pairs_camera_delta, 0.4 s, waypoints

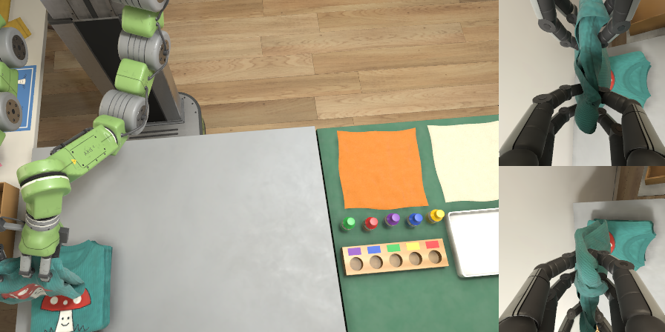R -559 239 856, 18 79 59, -8 -58 81, 3, tips 18 -5 147, 18 13 148, -18 12 148, -18 -7 146. L -453 226 858, -31 79 53, -8 -58 81, 4, tips 19 16 146, 18 -4 144, -18 -8 145, -18 12 147. Base. Camera 1179, 0 -32 -95

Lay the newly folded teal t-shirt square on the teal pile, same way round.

R: position x=+23 y=+92 z=+28 rotation rx=-0.2 ry=-0.2 rz=-0.5 grip=-3 thumb thumb_x=+1 thumb_y=+33 thumb_z=-23 index index_x=+0 index_y=-48 index_z=-35 middle middle_x=+0 middle_y=-47 middle_z=-34 ring ring_x=+0 ring_y=+42 ring_z=-32 | L: position x=+23 y=+91 z=+27 rotation rx=+0.1 ry=-0.1 rz=-0.5 grip=-4 thumb thumb_x=+0 thumb_y=-12 thumb_z=-5 index index_x=+0 index_y=+15 index_z=-8 middle middle_x=+0 middle_y=+18 middle_z=-9 ring ring_x=+0 ring_y=-23 ring_z=-11 | base forward=+0 left=+0 turn_left=+0.0
